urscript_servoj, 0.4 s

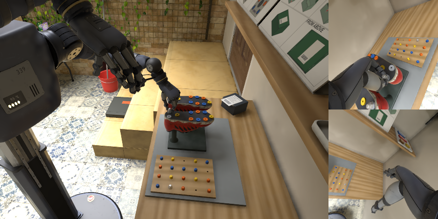R joints 120 10 -78 101 -95 102 -91, 438 55 613, 0 0 -100, 100 0 0, 96, tips 15 -12 123, 21 106 124, 4 106 125, -13 107 122, -28 104 102. L joints -39 54 32 114 66 -54 -10, 377 469 216, 0 1 -100, -98 19 0, 3, tips 14 -35 124, 15 -61 125, 7 -44 64, -10 -41 57, -22 -41 52. Torso joints 874. Base. Camera 718 -269 843, -35 71 -61, 89 45 0
servoj([2.0916, 0.1766, -1.3527, 1.7553, -1.6576, 1.7841, -1.5859]) # right
rq_move(0) # right
set_thumb([0.015, -0.012, 0.123]) # right
set_index([0.021, 0.106, 0.124]) # right
set_middle([0.004, 0.106, 0.125]) # right
set_ring([-0.013, 0.107, 0.122]) # right
set_little([-0.028, 0.104, 0.102]) # right
servoj([-0.6737, 0.9433, 0.5569, 1.9899, 1.1462, -0.9437, -0.1736]) # left
rq_move(248) # left
set_thumb([0.014, -0.035, 0.124]) # left
set_index([0.015, -0.061, 0.125]) # left
set_middle([0.007, -0.044, 0.064]) # left
set_ring([-0.010, -0.041, 0.057]) # left
set_little([-0.022, -0.041, 0.052]) # left
set_torso([0.874])
set_base([0.000, 0.000, 0.0000])

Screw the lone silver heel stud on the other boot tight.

servoj([2.0920, 0.1780, -1.3522, 1.7559, -1.6570, 1.7847, -1.5867]) # right
servoj([-0.4832, 1.1425, 0.3697, 1.6784, 1.7746, -1.1711, -1.1844]) # left
rq_move(255) # left
set_thumb([0.016, -0.046, 0.120]) # left
set_index([0.018, -0.050, 0.121]) # left
set_middle([0.006, -0.045, 0.063]) # left
set_ring([-0.010, -0.043, 0.056]) # left
set_little([-0.022, -0.042, 0.050]) # left
set_base([0.000, 0.000, 0.0002])
